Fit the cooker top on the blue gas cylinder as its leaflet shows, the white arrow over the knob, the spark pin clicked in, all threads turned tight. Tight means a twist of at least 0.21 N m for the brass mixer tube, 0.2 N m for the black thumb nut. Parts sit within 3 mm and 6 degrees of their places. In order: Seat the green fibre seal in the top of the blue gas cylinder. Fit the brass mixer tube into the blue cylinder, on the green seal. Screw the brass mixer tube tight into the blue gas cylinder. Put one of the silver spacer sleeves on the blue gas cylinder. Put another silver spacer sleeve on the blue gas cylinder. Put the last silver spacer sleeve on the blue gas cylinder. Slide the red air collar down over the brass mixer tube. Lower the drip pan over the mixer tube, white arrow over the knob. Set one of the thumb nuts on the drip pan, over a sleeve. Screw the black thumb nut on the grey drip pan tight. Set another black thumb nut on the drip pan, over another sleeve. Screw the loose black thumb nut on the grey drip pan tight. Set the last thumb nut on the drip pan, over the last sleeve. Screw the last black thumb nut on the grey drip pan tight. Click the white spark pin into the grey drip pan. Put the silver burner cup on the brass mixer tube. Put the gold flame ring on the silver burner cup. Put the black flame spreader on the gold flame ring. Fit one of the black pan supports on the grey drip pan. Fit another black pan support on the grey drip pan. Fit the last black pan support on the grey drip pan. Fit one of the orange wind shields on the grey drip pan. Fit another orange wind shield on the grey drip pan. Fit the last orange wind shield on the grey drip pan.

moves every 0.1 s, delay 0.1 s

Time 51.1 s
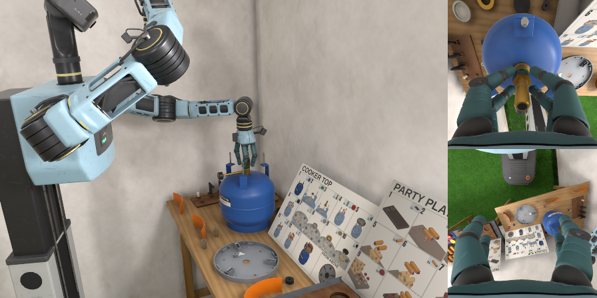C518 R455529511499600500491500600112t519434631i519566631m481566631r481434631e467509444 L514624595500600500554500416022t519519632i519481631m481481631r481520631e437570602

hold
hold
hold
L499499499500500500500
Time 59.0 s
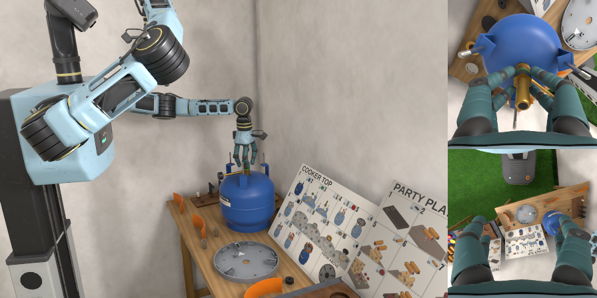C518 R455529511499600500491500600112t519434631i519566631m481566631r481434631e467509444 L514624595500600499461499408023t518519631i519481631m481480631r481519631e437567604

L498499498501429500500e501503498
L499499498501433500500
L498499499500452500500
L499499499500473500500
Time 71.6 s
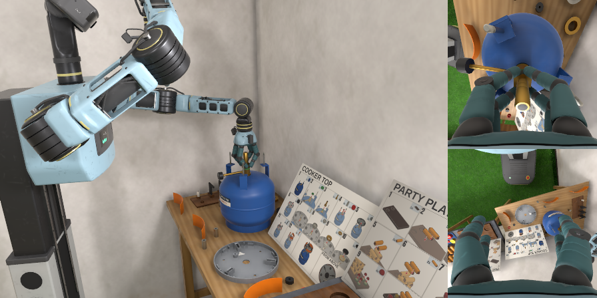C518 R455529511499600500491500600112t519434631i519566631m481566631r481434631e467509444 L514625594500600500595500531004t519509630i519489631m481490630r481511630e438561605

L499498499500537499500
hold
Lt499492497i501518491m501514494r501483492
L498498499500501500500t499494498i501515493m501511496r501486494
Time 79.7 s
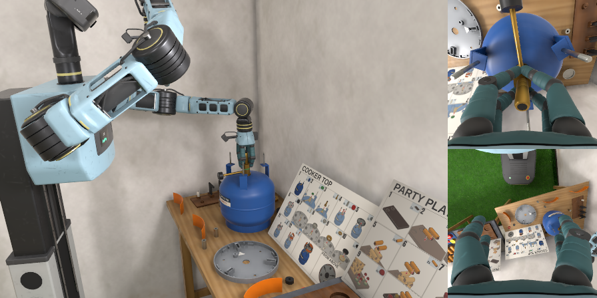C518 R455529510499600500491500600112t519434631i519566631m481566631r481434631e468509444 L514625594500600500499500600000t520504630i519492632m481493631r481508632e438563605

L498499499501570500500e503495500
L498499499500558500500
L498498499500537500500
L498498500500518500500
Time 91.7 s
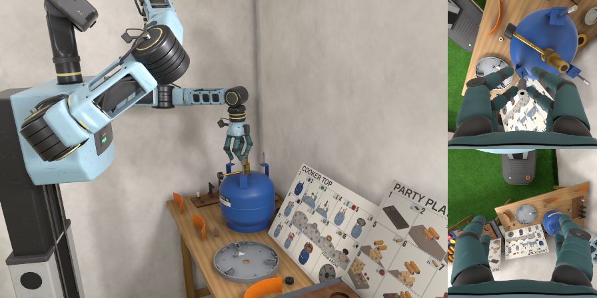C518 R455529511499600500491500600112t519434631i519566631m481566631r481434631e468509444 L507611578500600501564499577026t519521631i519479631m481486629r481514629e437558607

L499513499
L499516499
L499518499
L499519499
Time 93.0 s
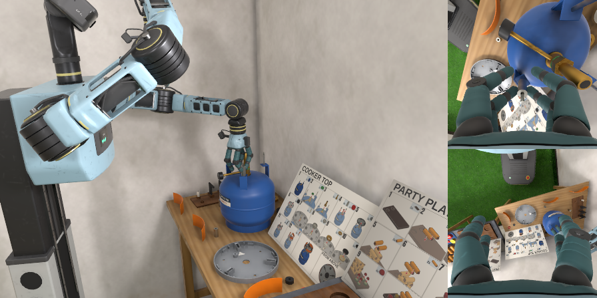C518 R455529510499600500491500600112t519434631i519566631m481566631r481434631e468509444 L507622578500600501564499577026t519521631i519479631m481486629r481514629e436562606

hold
Lm500495500r500505500
Lm500497502r500503502
Lm500500502r500500502
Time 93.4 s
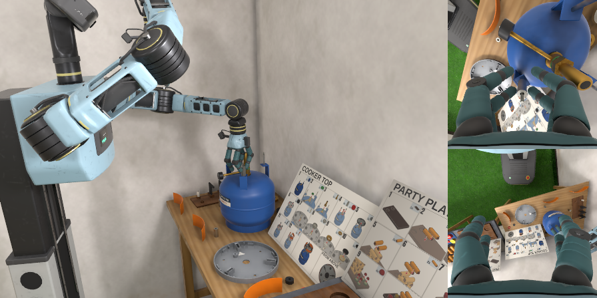C518 R455529511499600500491500600112t519434631i519566631m481566631r481434631e468509444 L507622578500600501564500577026t519521631i519479631m481482628r481518628e436562606

hold
Lm500501501r500499501
Lm500499501r500501501
Lm500499501r500501501
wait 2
L499491499t500498499i500503499m500502499r500497499
L499484499500499500500t500494498i500509497m500509497r500491497
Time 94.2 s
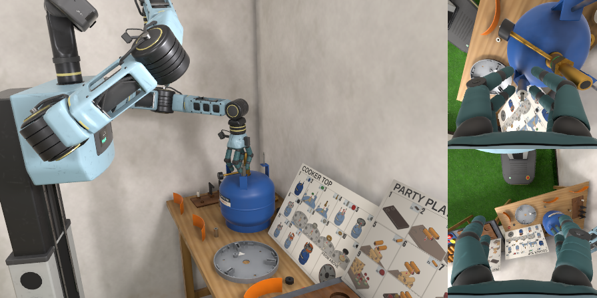C518 R455529511499600500491500600112t519434631i519566631m481566631r481434631e468509444 L507622578500600501564499577026t519521631i519479631m481480631r481520631e436562606

L498478498500493500500t500498499i500503499m500503499r500497499
L496477497499484499500t500495499i500508498m500509498r500492498
L489480493499473499500t500502502i500496502m500495502r500505502
L481485488499465498500m500495502
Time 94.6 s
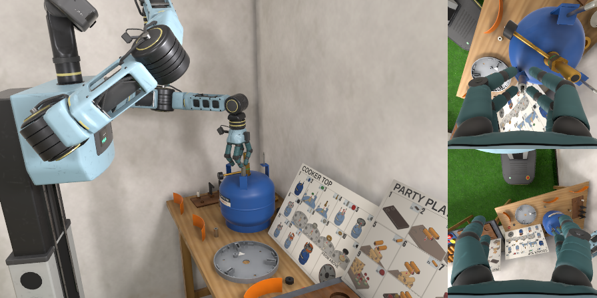C518 R455529511499600500491500600112t519434631i519566631m481566631r481434631e468509444 L507617578500600500559499581016t519517630i519485629m481486629r481514629e436560607

L472498483499457497500t500503501
L468512481499452496500e482502511
L466525480499449496500
L468532480499447496500
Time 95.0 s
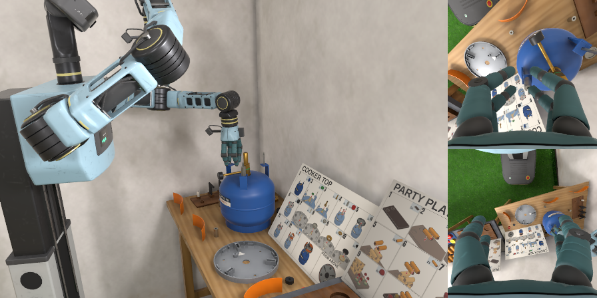C518 R455529511499600500491500600112t519434631i519566631m481566631r481434631e468509444 L500615573504600501518499598022t519519631i519481631m481481631r481519631e431560610

L471536481500447497500
L475539484500447497500
L479542486501447497500
L483544489502447496500
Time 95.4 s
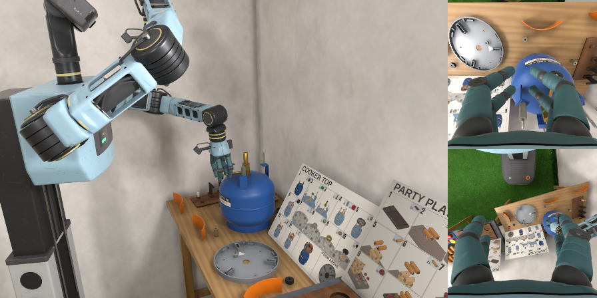C518 R455529511499600500491500600112t519434631i519566631m481566631r481434631e468509444 L491626567507600504459499591022t519519631i519481631m481481631r481519631e427564611

L486546490503447497500
L489547492503447497500
L491547493504447497500
L493547495504447498500e508526480
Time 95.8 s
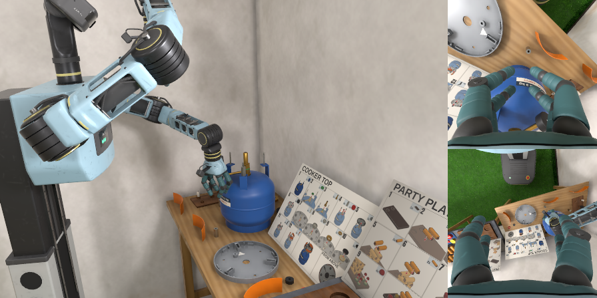C518 R455529511499600500491500600112t519434631i519566631m481566631r481434631e468509444 L486643564505599512411499545022t519519631i519481631m481481631r481519631e428574607

L495546496504448498500
L497544497504451499500
L498539498504457499500
L498533498503464500500
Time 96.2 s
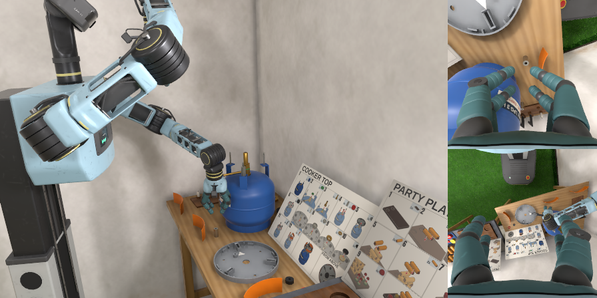C518 R455529511499600500491500600112t519434631i519566631m481566631r481434631e467509444 L484659563497598518401499488023t519519631i519481631m481481631r481519631e430582599

L499524499503472500500
L499517499502480500500
L499509499
L499504499
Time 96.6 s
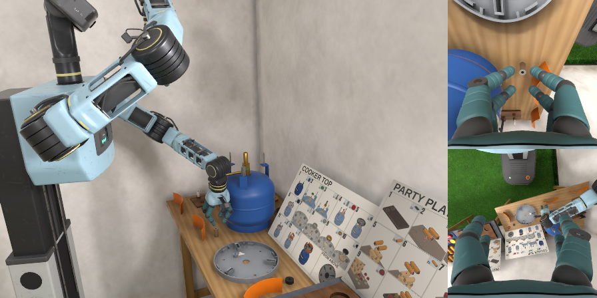C518 R455529511499600500491500600112t519434631i519566631m481566631r481434631e467509444 L484667563491598519408500460023t519519631i519481631m481481631r481519631e431586595

hold
hold
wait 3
L499499499500499500500
hold
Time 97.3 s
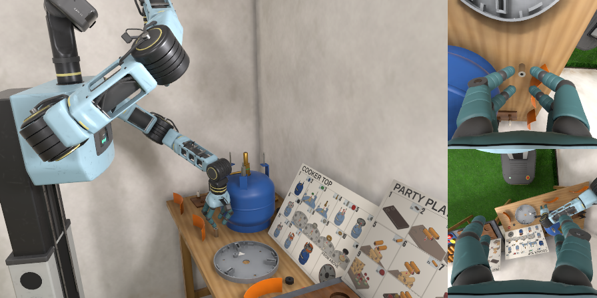C518 R455529511499600500491500600112t519434631i519566631m481566631r481434631e467509444 L484668563491598519410500456023t519519631i519481631m481481631r481519631e431587595

hold
hold
hold
L500503499
L500508500
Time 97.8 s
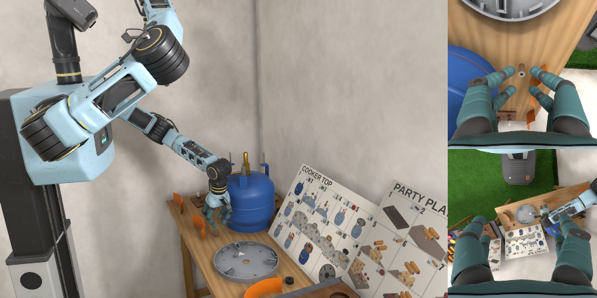C518 R455529511499600500491500600112t519434631i519566631m481566631r481434631e467509444 L484668563491598519411500455023t519519631i519481631m481481631r481519631e431587595

L499514500
L499518500
L499521500
L499523500
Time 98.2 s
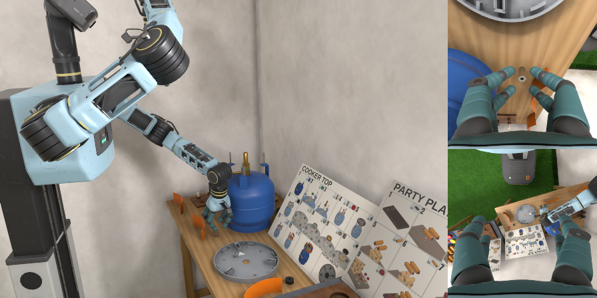C518 R455529511499600500491500600112t519434631i519566631m481566631r481434631e467509444 L484673563490598519411500455023t519519631i519481631m481481631r481519631e432588593

L499521500500501499500
L499517500
L499512499
L499508499
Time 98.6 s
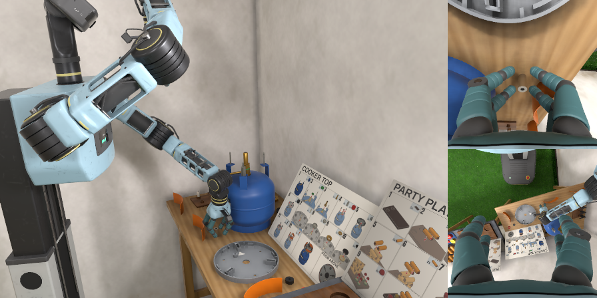C518 R455529511499600500491500600112t519434631i519566631m481566631r481434631e467509444 L484680563491598519410500456023t519519631i519481631m481481631r481519631e432591590

L499504499
hold
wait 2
Lm500508498r500492498
Lm500509497r500491497
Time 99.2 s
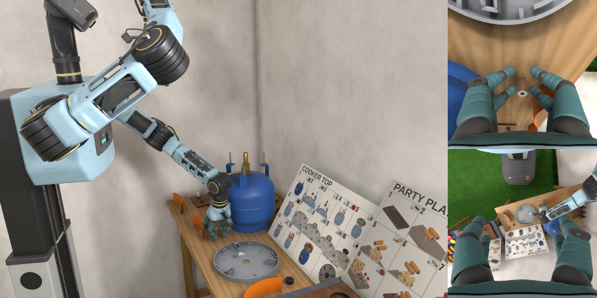C518 R455529511499600500491500600112t519434631i519566631m481566631r481434631e467509444 L484681563491598519410500456023t519519631i519481631m481481631r481519631e432591589

Lm500509497r500491497
Lm500509497r500491497
hold
hold
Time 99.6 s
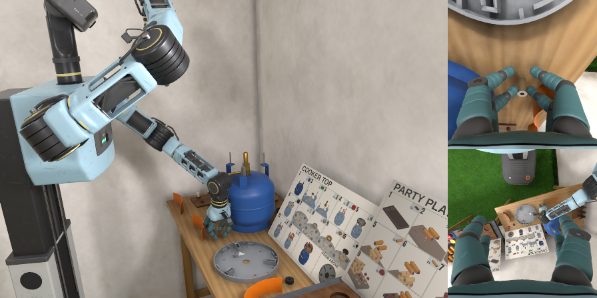C518 R455529511499600500491500600112t519434631i519566631m481566631r481434631e467509444 L484681563491598519410500456023t519519631i519481631m481486630r481514630e432591589

hold
Lm500508496r500492496
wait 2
L499496499
L499490499500501500500
L500481498500507500500e503491508
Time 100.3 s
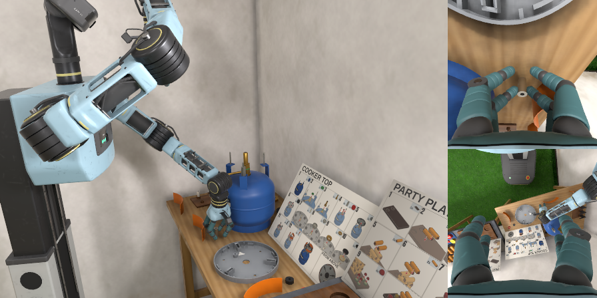C518 R455529511499600500491500600112t519434631i519566631m481566631r481434631e467509444 L484681563491598519410500456023t519519631i519481631m481486629r481514629e432591589

L501471496500514500500e504487512
L505459490500524500500
L507448486500532500500
L511438481500539500500
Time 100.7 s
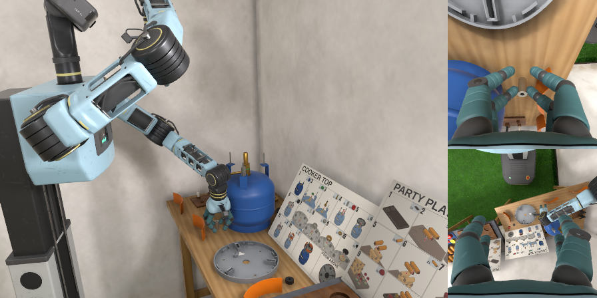C518 R455529511499600500491500600112t519434631i519566631m481566631r481434631e468509444 L485671562495598520404501473023t519519631i519481631m481486629r481514629e432588593

L512431477501544500500
L514427475501547500500
L514425474501548501500
L515425474501549501500e519470504
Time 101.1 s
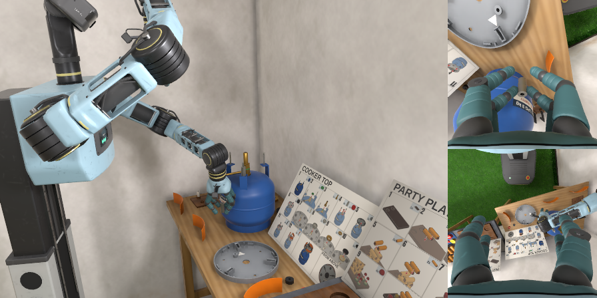C518 R455529511499600500491500600112t519434631i519566631m481566631r481434631e467509444 L490649555506598520402501521023t519519631i519481631m481486629r481514629e435580598

L515425474501549501500
L515425474500549500500
L515425474500548500500
L514427475500547500500
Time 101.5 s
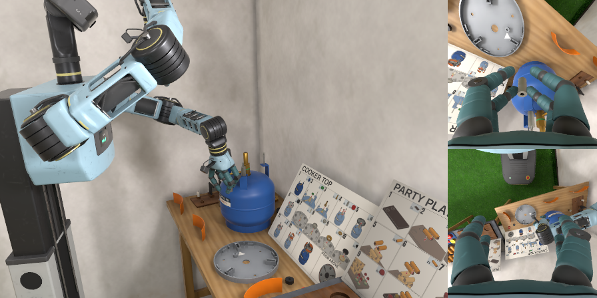C518 R455529511499600500491500600112t519434631i519566631m481566631r481434631e468509444 L496621546516598513433501574023t519519631i519481631m481486629r481514629e442568599

L514430476500545500500
L512438478500540500500
L511448481500533500500
L508464485500525500500
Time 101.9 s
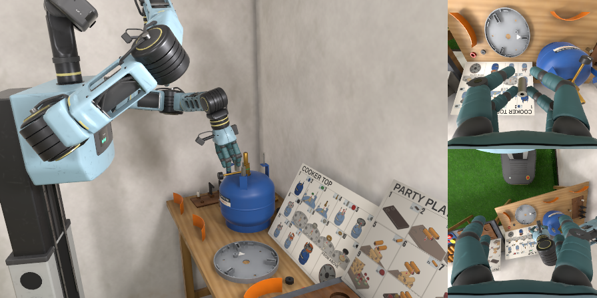C518 R455529510499600500491500600112t519434631i519566631m481566631r481434631e468509444 L501600538521598505475501597023t519519631i519481631m481486629r481514629e447560597

L505478489500518500500
L503489493500510500500
hold
hold
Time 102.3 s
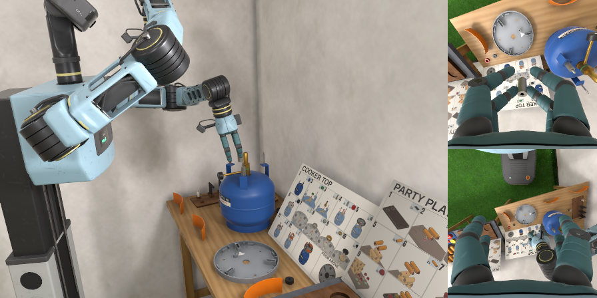C518 R455529510499600500491500600112t519434631i519566631m481566631r481434631e467509444 L503595536521598501490501600023t519519631i519481631m481486629r481514629e449558596

hold
hold
B505499506
B513498515
B523496527
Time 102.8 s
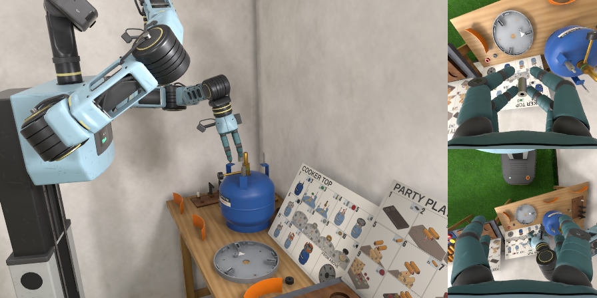C518 R455529511500600500490500599112t519434631i519566631m481566631r481434631e468509444 L503594537521598502489501599023t519519631i519481631m481486629r481514629e449558596

B532495538
B540494548
B546493555
B551492561
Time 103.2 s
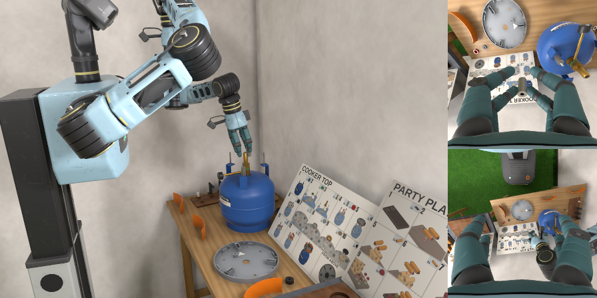C518 R468529518499600500478500598112t519434631i519566631m481566631r481434631e485509452 L512595549520598504478501598023t519519631i519481631m481486629r481514629e451558601

B554492565
B555493567
B555493566
B553493563
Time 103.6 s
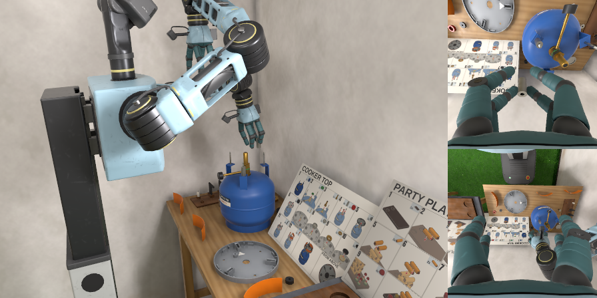C518 R484529532499600500461500592112t519434631i519566631m481566631r481434631e512509470 L522595571519598508460501592023t519519631i519481631m481486629r481514629e452558611

B549493558
B543494551
B536494543
B527495533
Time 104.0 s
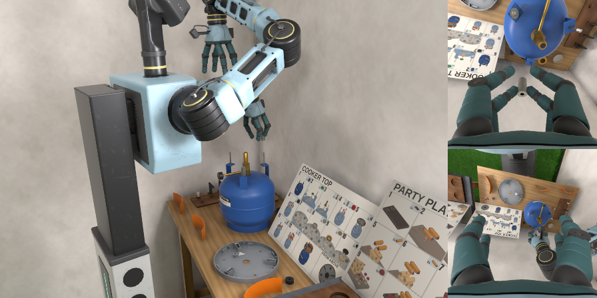C518 R497529549499600500445500584112t519434631i519566631m481566631r481434631e538509496 L527595594518598511445501583023t519519631i519481631m481486629r481514629e451558622

B518497523
B509499511
hold
hold
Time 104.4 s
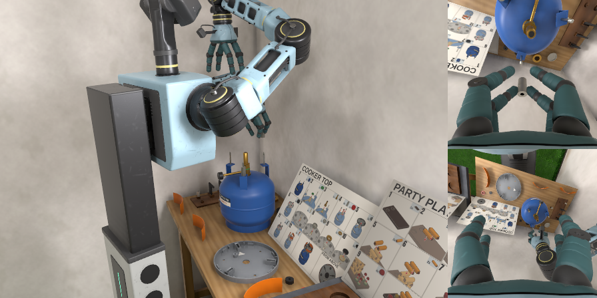C518 R499529553499600500442500581112t519434631i519566631m481566631r481434631e543509502 L527595599517598512441501581023t519519631i519481631m481486629r481514629e450558624

hold
hold
hold
hold
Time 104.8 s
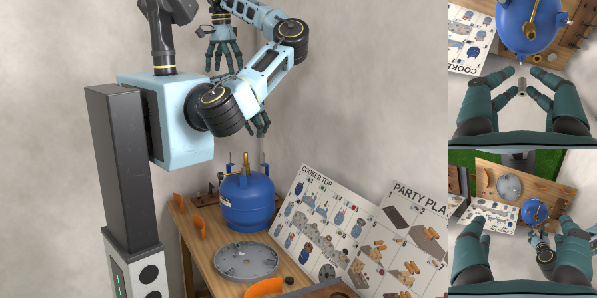C518 R498529553499600500442500581112t519434631i519566631m481566631r481434631e543509502 L527595599517598512442501581023t519519631i519481631m481486629r481514629e450558624

hold
hold
L500511497
L501523497
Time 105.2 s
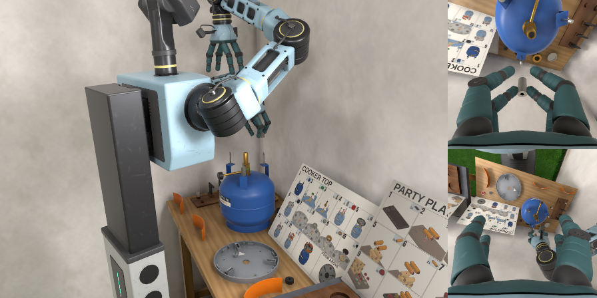C518 R498529553499600500442500581112t519434631i519566631m481566631r481434631e543509502 L527595599517598512442501581023t519519631i519481631m481486629r481514629e450558624

L502529497
L502526497
L501516498
hold
